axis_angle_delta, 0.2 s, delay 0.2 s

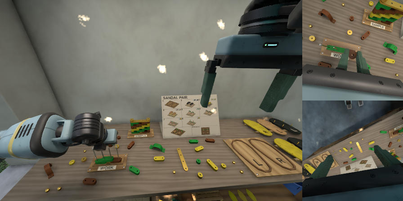R 412 -129 451, 0 0 -100, 0 100 0, 110. L 500 262 164, 49 9 -86, 24 -97 4, 20. Base. Camera 194 15 548, 89 15 -43, 16 -99 0

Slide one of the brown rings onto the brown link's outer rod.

right position: 0.0 0.0 0.0
left position: -1.0 -2.2 -0.9; rotation: -0.23 0.85 -0.47 0.5; gripper: 0.0
base: 0.0 0.0 0.0
